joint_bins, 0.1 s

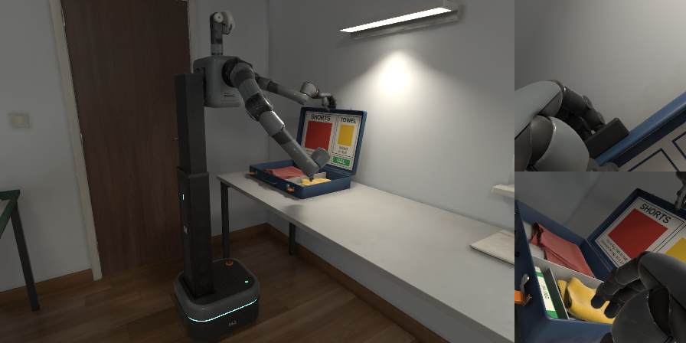R joints -19 61 -23 71 -25 57 50, 361 -405 159, 25 36 -90, 53 73 43, 39, tips 17 19 123, 26 75 125, 6 75 124, -15 75 121. L joints 84 20 -93 55 23 -45 95, 819 -46 462, 48 -2 -88, -88 1 -48, 27, tips 18 -29 122, 26 -72 124, 6 -73 124, -15 -73 121. Torso joints 909. Base. Camera -612 -1503 561, 50 83 -26, 86 -51 0

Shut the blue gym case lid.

129 127 128 127 128 128 127 105 128 128 128 128 128 128 128 128 128 128 128 128 130 135 125 141 127 123 134 68 127 142 131 129 121 129 128 124 130 128 125 129 129 128 128 128
